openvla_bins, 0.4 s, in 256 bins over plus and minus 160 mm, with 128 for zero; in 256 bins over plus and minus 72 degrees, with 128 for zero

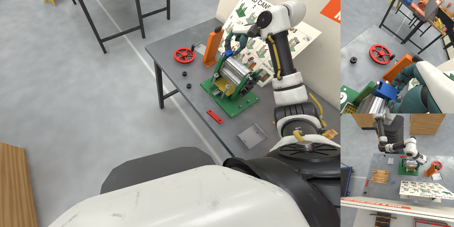R 276 -283 644, -5 45 89, -51 -78 36, 26, tips 14 28 124, 24 68 126, 6 69 125, -10 43 56, -22 42 51. Base. Camera 638, 0 -46 -89

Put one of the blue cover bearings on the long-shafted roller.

128 128 128 128 128 128 114 129 122 128 128 130 128 128 130 128 128 127 133 128 126 131 128 128 128
